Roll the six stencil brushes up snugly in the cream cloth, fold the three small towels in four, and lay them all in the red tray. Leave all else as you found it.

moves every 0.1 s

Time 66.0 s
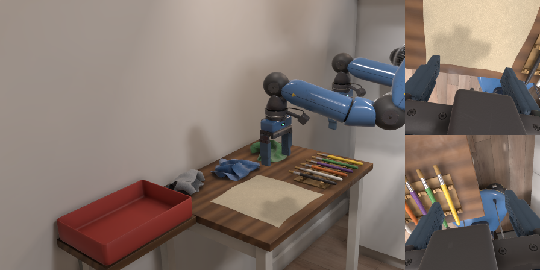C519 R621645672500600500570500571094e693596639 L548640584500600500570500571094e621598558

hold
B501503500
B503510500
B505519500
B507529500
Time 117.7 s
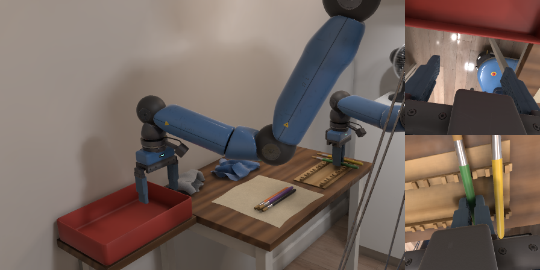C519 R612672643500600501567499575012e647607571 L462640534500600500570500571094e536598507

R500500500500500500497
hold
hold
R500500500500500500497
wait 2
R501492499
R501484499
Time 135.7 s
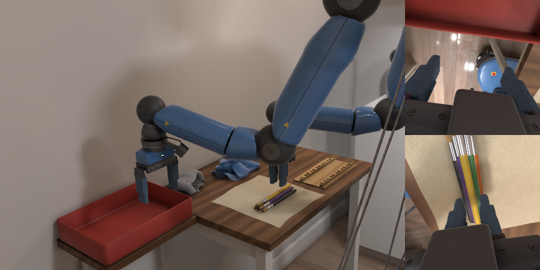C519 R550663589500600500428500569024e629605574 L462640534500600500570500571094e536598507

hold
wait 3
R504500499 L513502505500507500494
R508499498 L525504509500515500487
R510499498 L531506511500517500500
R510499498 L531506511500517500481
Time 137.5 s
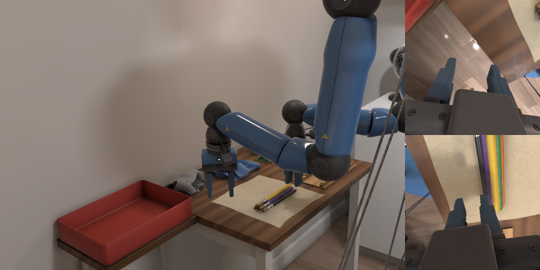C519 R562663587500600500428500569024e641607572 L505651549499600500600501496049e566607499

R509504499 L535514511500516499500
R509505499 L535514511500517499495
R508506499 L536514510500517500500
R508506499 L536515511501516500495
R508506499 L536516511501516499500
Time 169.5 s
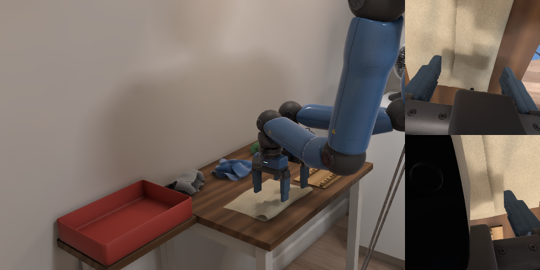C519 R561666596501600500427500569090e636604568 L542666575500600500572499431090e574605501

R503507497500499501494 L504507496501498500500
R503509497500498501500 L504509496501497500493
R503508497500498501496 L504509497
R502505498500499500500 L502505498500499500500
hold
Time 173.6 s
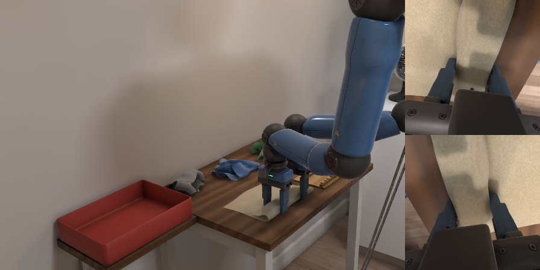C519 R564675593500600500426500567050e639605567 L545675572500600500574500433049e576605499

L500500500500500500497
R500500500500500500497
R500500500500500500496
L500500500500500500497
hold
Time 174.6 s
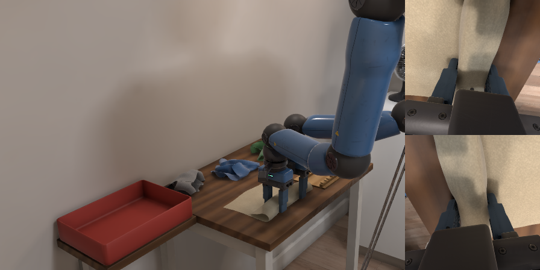C519 R564675593500600500426500567044e639605567 L545675572500600500574500433043e576605499

hold
R501499499 L501500499
R501499499500500500497 L501499499
R501500499 L502499499500500500497
R501500499500500500497 L502500499
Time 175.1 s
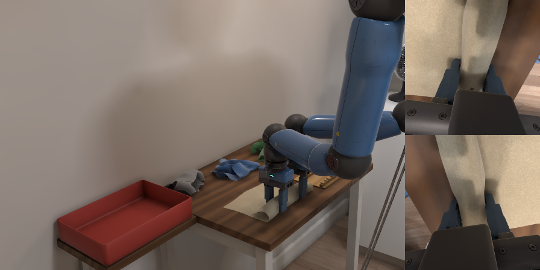C519 R565675592500600500426500567038e640605567 L546675571500600500574500433037e576606498

R501500499 L501500499500500500497
R502500499500500500497 L501500499
L501500499500500500497
R501500500500500500497
R500500500
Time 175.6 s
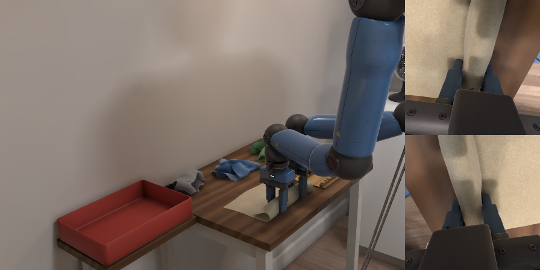C519 R565675592500600500426500567030e640605566 L546675571500600500574500433031e576606498

hold
hold
hold
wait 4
R500500500500500500497 L500499500500499500497
hold
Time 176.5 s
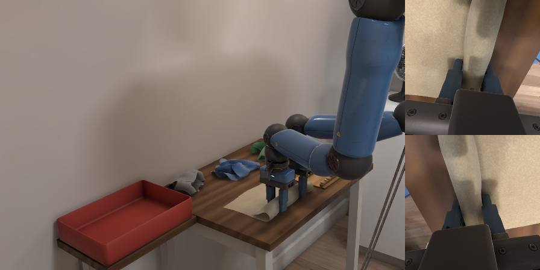C519 R565675592500600500426500567029e640605566 L546675571500600500575500433031e576606498

hold
hold
R501501499 L500500499500500500497
hold
hold
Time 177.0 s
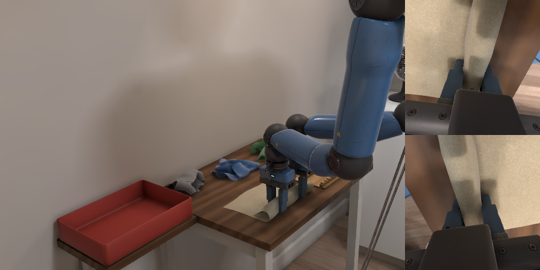C519 R565675592500600500426500567029e640605566 L546675571500600500575500433028e576606497

hold
hold
hold
R501500500496500496500 L500500500497500496500
R502499499493500493500 L501499500494500493500
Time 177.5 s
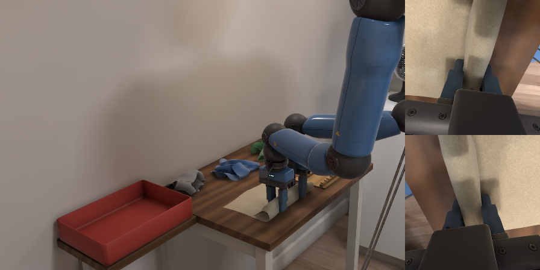C519 R565675591502600498426503567028e639605567 L546675570502600498574497433028e576605499

R502499500492501491500 L501499500492500492500
R502499499492500491500 L501499499492500491500
R501498499492500492500 L501498499492500491500
R502498499492500492500 L501497499492500492500
R502497499492500492500 L501497499492500492500
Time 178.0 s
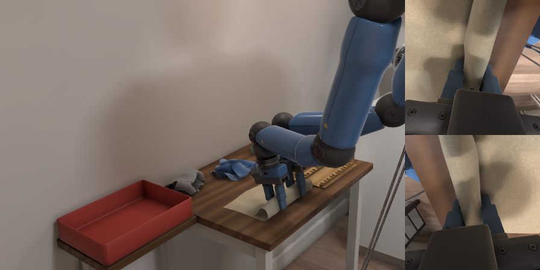C519 R566674591519596481428526565028e629602572 L547674570519596482572473435027e570603509

R501497498492500492497 L501498498492500492500
R501498498492500491500 L501498498492500492497
R501498499492500491500 L502498499492500492500
R501497499492500492500 L502497499492500492500
R501497499492500492500 L501497499492500492500
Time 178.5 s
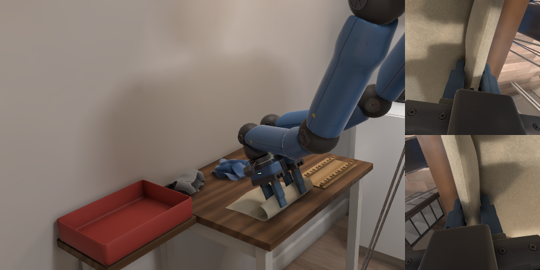C519 R567673590532589468434545560025e617596578 L548673569532589469567455440025e564598519

R501498499492500492500 L501497499492500492500
R501498499494500494500 L501498499494500494500
hold
hold
L501499499500500500500
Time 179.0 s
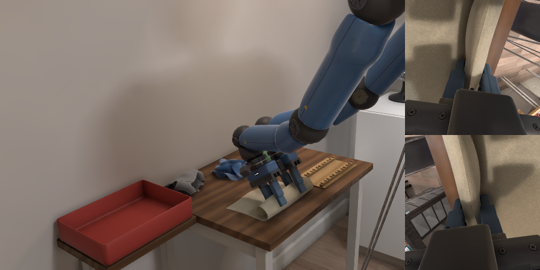C519 R567673590540583461438556555025e610590582 L548672569540583461562445445025e559593526

hold
L500500500
hold
hold
hold
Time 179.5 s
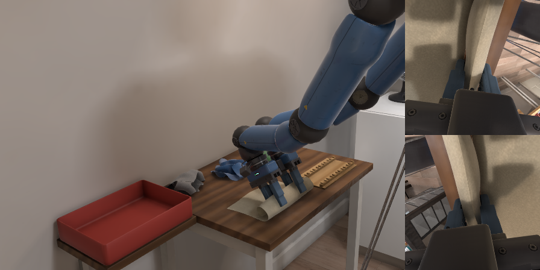C519 R567673590540583461438556555025e610590582 L548672569540583461562444445025e559593526

hold
hold
hold
hold
hold
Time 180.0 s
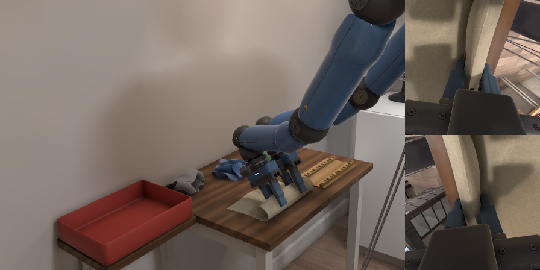C519 R567673590540583461438555555025e610590582 L548672569540583461562444445025e559593526

hold
hold
hold
hold
hold
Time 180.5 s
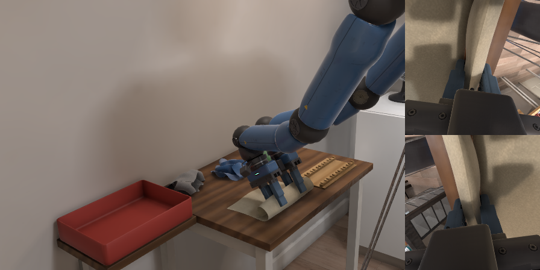C519 R567672590540583461438555555025e610590582 L548672569540583461562444445025e559593526

hold
R499499501502500502506 L499500501502500502506
R497499503504500505511 L497499503504500505511
R497499503505500506500 L497499503505500506500
R496499503506500506509 L497499503506500506510
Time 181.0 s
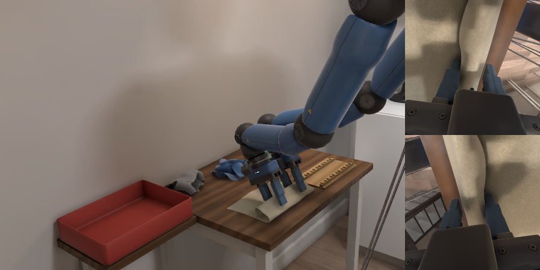C519 R566672591534588466434548559042e614593580 L547672570534588467566452442041e561595523

R496500504505500505500 L496499503505500505500
R496500504505500505506 L496499504505500505506
R496499504505500505500 L496500504505500505500
R496500504505500505506 L496500504505500505506
R496500504505500505500 L496500504504500505500
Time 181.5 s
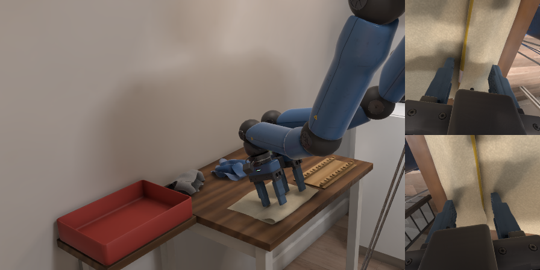C519 R563672593525594475430535563054e619597577 L545672572525594475570465438053e565599518

R496500504504500504504 L496500504504500505505
R495500504503500504500 L496500504504500504500
R495500504503500503504 L496500504503500503504
R496500504503500502500 L495500505502500502500
R496500505502500502504 L495500505502500502504
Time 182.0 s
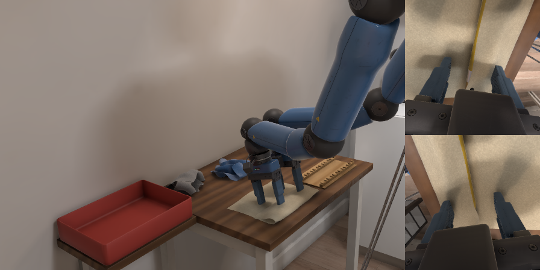C519 R561672595520596481429528564062e621598576 L543672574520596480572472436062e566600516

R496500505502500502500 L495500505502500502500
R496500504502500502500 L496500504502500502500
R497500502 L497500502
hold
hold
R500499500
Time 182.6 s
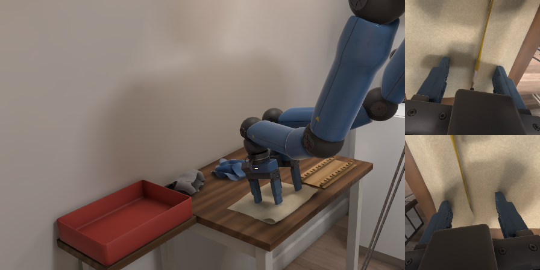C519 R560672597517597483428524565066e621598576 L541672576517597483572476435066e566599516

R500498500501500501497 L501498500501500500497
R502493499502500502500 L503493500502500502500
R504488497504499504500 L504488499504500504500
R505487497505499505500 L506487498505500505497
R507490496505500505497 L507489496505500505500
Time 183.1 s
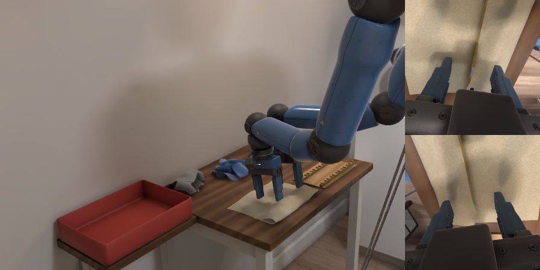C519 R561668596512599488426517565063e627601573 L542668576512599488573483434060e569602511

R508494494504500505497 L509494494504500505497
R510498491504500504500 L511499492504500504500
R511500489504500504497 L512500490504500504497
R512500489504500504500 L512500489504500504500
R512500489504500504497 L512500490504500504497
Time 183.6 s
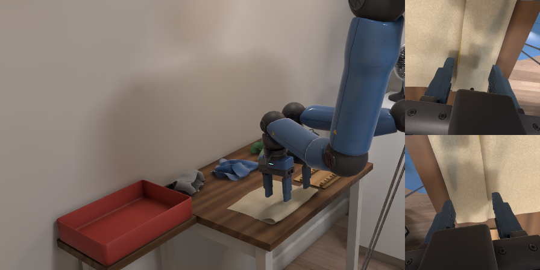C519 R566667592505600495426506566057e639605567 L547667572505600495574493433054e576605499

R510501490504500504500 L511500491504500504500
R508502493503500502497 L508502493503500503497
R505504496501500501500 L505505495
R503506497500500500497 L503506497500500500497
R503506498 L502506497
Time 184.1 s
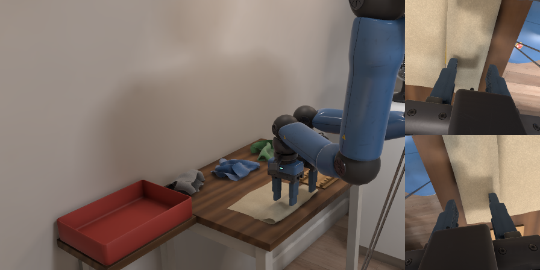C519 R570668588500600501425500567048e646606564 L552668568500600500574501433045e579606492

R501504499499500500497 L501504499500500499497
R500501499
R500499499500500500497 L500499500500500500497
hold
R500500500500500500497 L500500500500500500497
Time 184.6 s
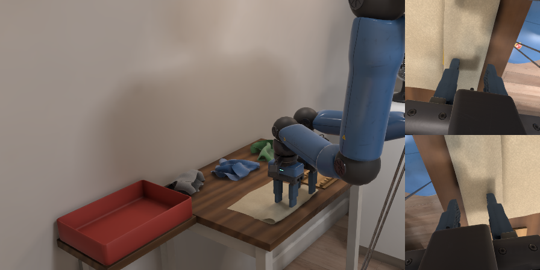C519 R570669588500600500425500567042e647606564 L552669567500600500574500433039e579606492

R500502500 L500502500
R500503500500500500497 L500503500500500500497
R500504500 L500503500
R500504500500500500497 L500503500500500500497
R500504500 L501504499
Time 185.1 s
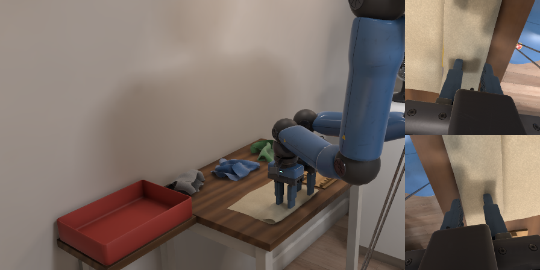C519 R570671588500600500425500567033e646606564 L552671567500600500574500433030e579606492

R501504500500500500497 L501504499499500501497
R500504500 L500504500
R500504500500500500497 L500503500500500500497
L500502500
R500500500500500500497 L500501500500500500497
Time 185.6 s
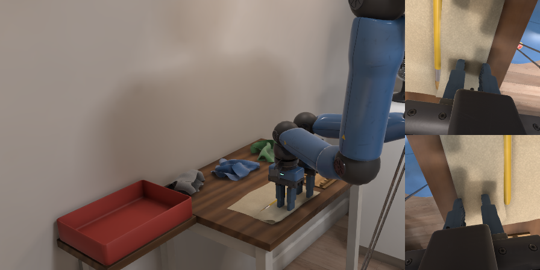C519 R570673588500600500425500567027e646606564 L552673567500600500574500433024e579606492

hold
R500500500500501500497 L500500499500500500497
hold
R501500500500500500497 L500500500500500500497
hold
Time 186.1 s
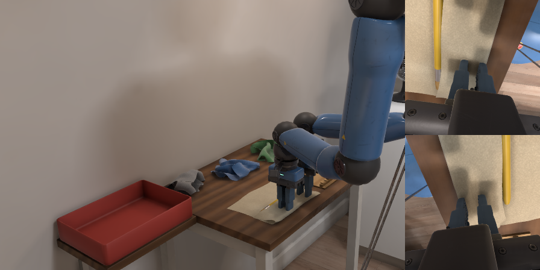C519 R570673588500600500426500567018e646606564 L552673567500600500574500433015e579606492

R500500500500500500497 L500499500500500500497
R500500500500500500503 L500499500500500500503
L500500500
L500501500
L500502500
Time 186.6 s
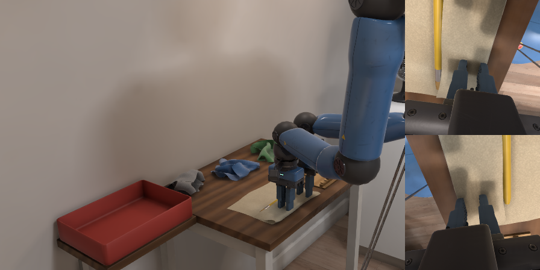C519 R570673588500600500426500567021e646606564 L552673567500600500574500433018e579606493

hold
L500502500
R500499500
R499499501 L499501501
R497500503500499500500 L497501503
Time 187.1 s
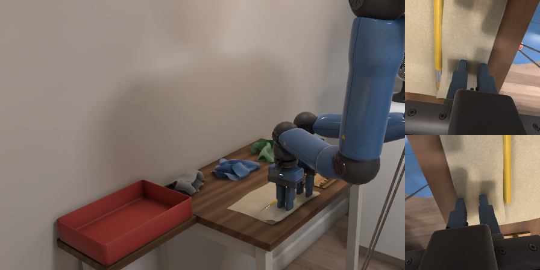C519 R570673588500600500426500567021e646606564 L552673568500600500574500433018e579606493

R495500504 L496501504
R495500504 L496501504
R495500504 L496501504501500500500
R495499504 L495501504
R496499504 L495501503
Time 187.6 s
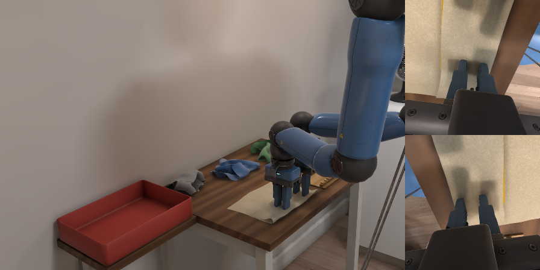C519 R568673590500600500425500566021e643606565 L550673570500600500574501433018e578606495

R496500504 L496501503
R496500504 L496501504
R496500503 L496501504
R495500503 L496501504
R495500504 L496501504
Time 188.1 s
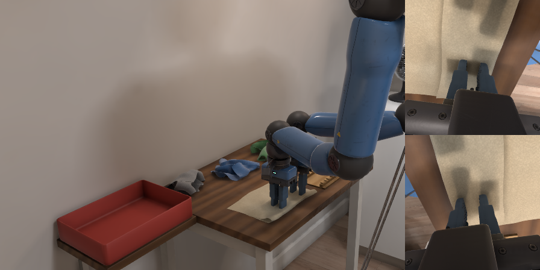C519 R566673592500600500425500566021e641605566 L547673572500600500574501433018e576606498

R496500504 L495501504
R496500504 L495501504
R496499504 L496501504
R496499504 L496501504
R496500504 L495501504
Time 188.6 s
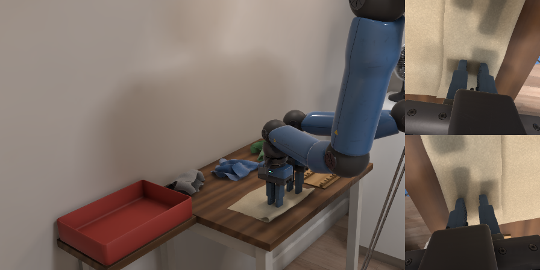C519 R563673594500600500425500566021e638605567 L545673574500600500574500433018e575605500

R495500504 L496501504
R495500503 L496501504
R496500503 L496500504
R496500504 L496500504
R496500504 L496501504
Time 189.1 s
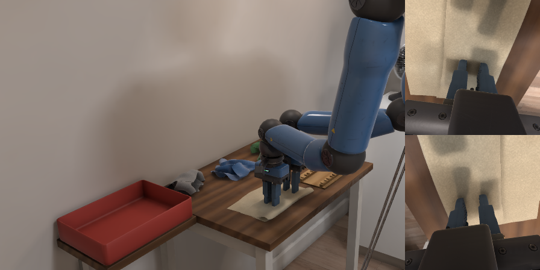C519 R561673596500600500425500566021e635604569 L543673576500600500574501433018e574605503

L497501502
R499499501
hold
hold
hold
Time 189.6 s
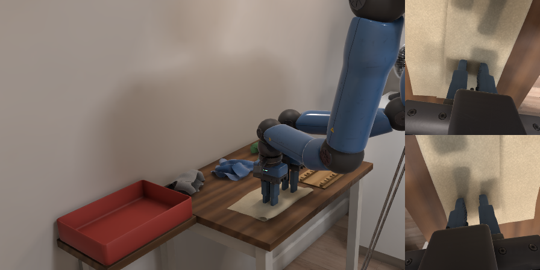C519 R560673597500600500425500566021e635604569 L542673577500600501574501433018e573604503

R499500501 L499501501
R498501502 L498501502
R496501504 L496501503
R495501504 L496501504
R496502504500501500500 L496501504
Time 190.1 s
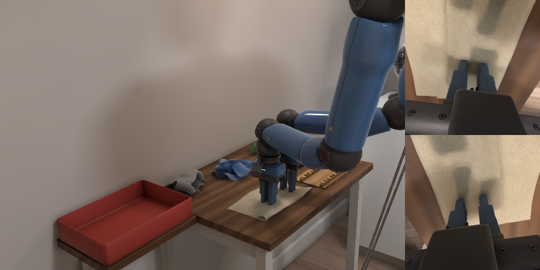C519 R559673598500600500425500566021e633603570 L541673578500600501574501433018e573604505

R496501504 L496501504
R496501504 L496501504
R496501504 L496501504
R496501504 L495501504499500499500
R496501504 L496501504
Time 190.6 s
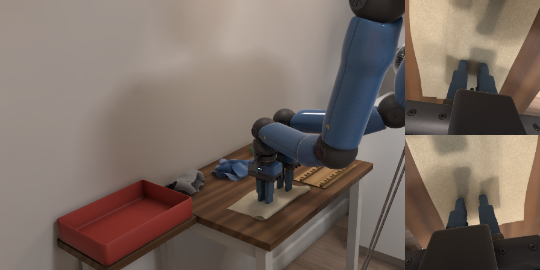C519 R557673600500600500426500567021e630602571 L539673580500600500574500433018e571603508

R496501504 L496501504500500500500
R496501504 L496500504
R497501504 L497500503
hold
hold
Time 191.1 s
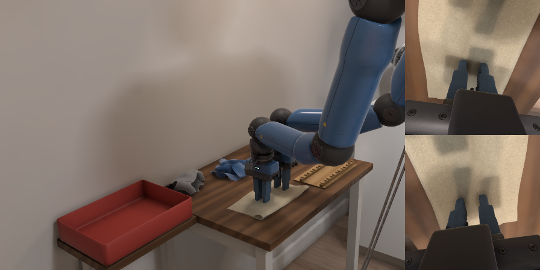C519 R555673602500600500426500567021e628601573 L537673582500600500574500433018e570602510

hold
R501494499 L500494499500500500504
R502489498501500500518 L501489499500500500521
R503491497 L502491498
R504497497500500500536 L503496497500500500538
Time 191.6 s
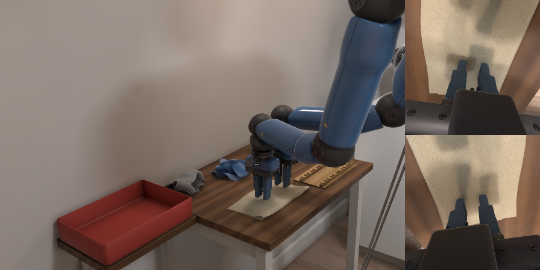C519 R555670602500600501426499567021e629602572 L537670581500600500574500433020e570603509

R503499497 L504499497
R503499496500500500540 L504499497500500500531
R503499496500500500539 L504499497
R504499496500500500540 L504500496500500500520
R504500496500500500528 L504500496
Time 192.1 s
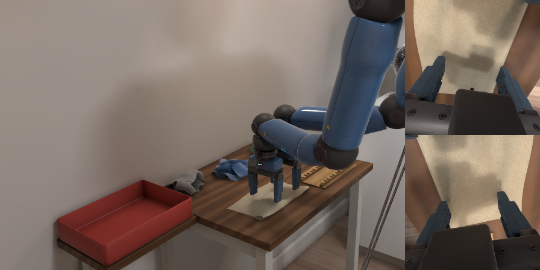C519 R557669600500600501426500567080e632603571 L539670579500600500574500433087e572603507

R503500497 L503499497
R502500498 L503500497
R502502498 L503502497
R502504499 L501504499
R501506499 L500506500
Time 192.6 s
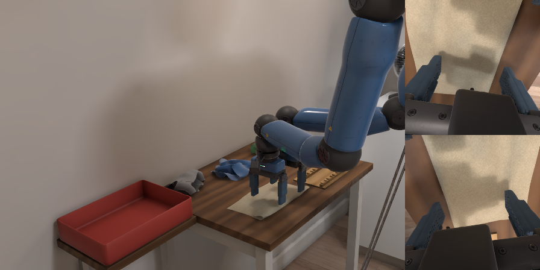C519 R558670598500600501426500567093e633603570 L540670578500600500574500433090e572604505

R500507500 L500507500
R500507500 L500508500
R500508500 L500508500
R500508500 L500508499
R500505500 L500505500
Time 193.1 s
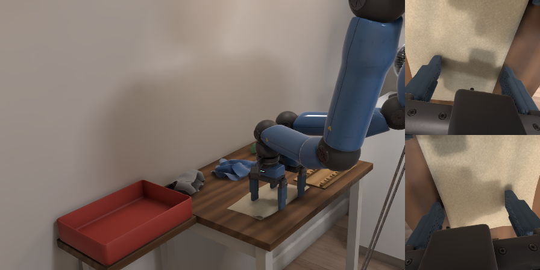C519 R559675598500600500426500567093e632603570 L540675578500600500574500433090e572604506

hold
hold
hold
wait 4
R500500500500500500496 L501500499500500500497
L501500499500500500505
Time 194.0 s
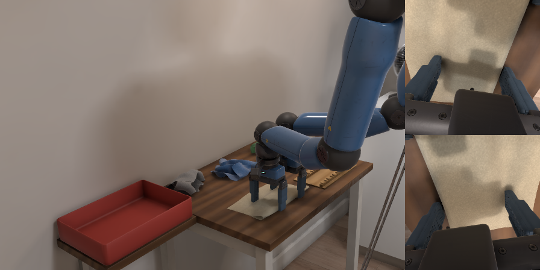C519 R559675598500600500426500567093e632603570 L540675578500600500574500433090e572604506

hold
R501499499500500500496
L500500499500500500496
R501500499500500500496 L501500499
L501499499500500500496
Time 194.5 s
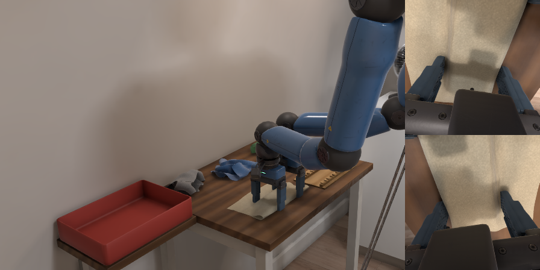C519 R559675598500600501426500567081e633603570 L541675578500600500574500433077e572604505

R501500500499499500496
R501500499 L501500499500500500496
R501500498500500499496
R502500498 L502501498500500500496
R501500499500500500496 L502501498
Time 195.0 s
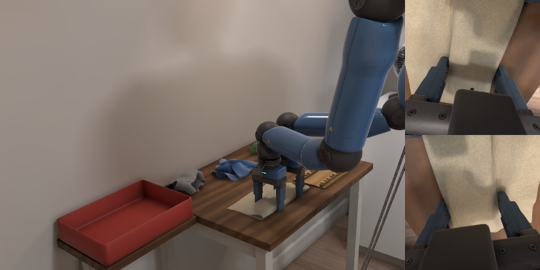C519 R559675597501600500425500567069e633603570 L541675577500600500574500433070e573604505

R501500499 L501500498500500500497
R502499498500500500496 L501499499
L501499499500500500497
R502500499500500500496 L501500499
R502500499 L501500499500500500496
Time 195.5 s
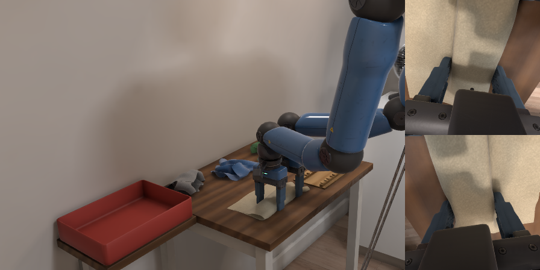C519 R560675597500600500425500567061e634603569 L542675576500600500574500433061e573604504

R502500498500500500496 L502500499
L502499498500500500496
R501500498500500500496
R501500499500500500497 L501500499500500500497
R501500499500500500496 L501501498
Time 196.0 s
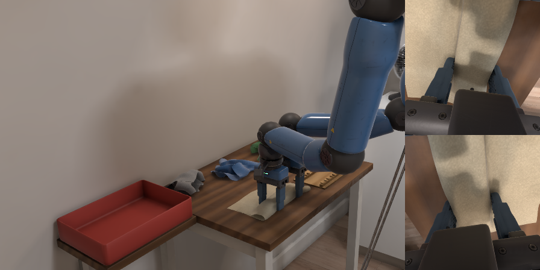C519 R561675596500600500425500567052e635604569 L543675576500600500574500433054e574604503

R501499499 L502500498500500500497
R502499498500500500496
R502500498 L502500499500500500497
R502500498500500500496 L501500498
L501500498500500500497
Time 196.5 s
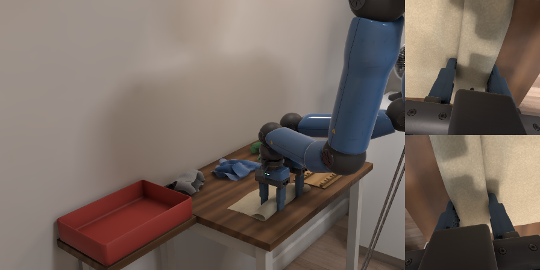C519 R562675595500600500426500567045e636604568 L543675575500600500574500433045e574605502

R501500499500500500497
R501500499 L501499500500500500497
hold
hold
L500500500
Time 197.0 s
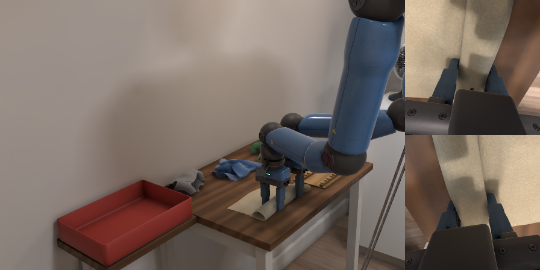C519 R562675595500600500426500567042e636604568 L544675574500600500574500433042e574605502

hold
R500500500500500500497 L500500500500500500497
R500500499
R501500499 L501500499500500501497
hold
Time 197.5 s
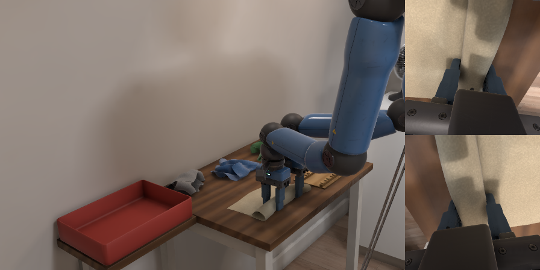C519 R562675595500600500426500567039e636604568 L544675574500600500574500433037e574605501

R502500499500500500497 L502500499500500500497
L502500499
R501500498500500500497 L501500499500500500497
R501500498 L501500499
R501500499500500500497 L501501499500499500497
